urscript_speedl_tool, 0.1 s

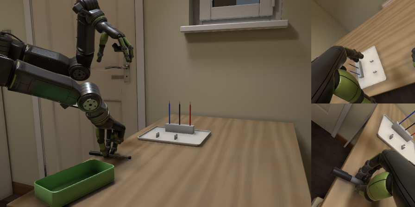R -159 301 842, -1 100 0, 41 0 91, 7, tips 15 33 125, 24 55 126, 6 56 125, -10 43 56, -22 42 51. L -153 5 1008, 0 100 0, -96 0 27, 96, tips 15 12 123, 23 -106 124, 6 -106 125, -10 -40 71, -21 -39 65. Base. Camera 317, 0 17 99, 100 2 0

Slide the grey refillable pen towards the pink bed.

speedl(in_tool([0.000, 0.000, 0.000, 0.00, 0.00, 0.00]), a=5) # right
rq_move(255) # right
set_thumb([0.000, 0.000, 0.000]) # right
set_index([0.000, 0.000, 0.000]) # right
set_middle([0.000, 0.000, 0.000]) # right
set_ring([0.000, 0.000, 0.000]) # right
set_little([0.000, 0.000, 0.000]) # right
speedl(in_tool([0.000, 0.000, 0.000, 0.00, 0.00, 0.00]), a=5) # left
rq_move(0) # left
set_thumb([0.001, -0.028, 0.009]) # left
set_index([0.011, 0.041, 0.011]) # left
set_middle([-0.001, 0.040, 0.000]) # left
set_ring([-0.001, -0.012, -0.041]) # left
set_little([-0.004, -0.008, -0.028]) # left
set_base([0.000, 0.000, 0.00])
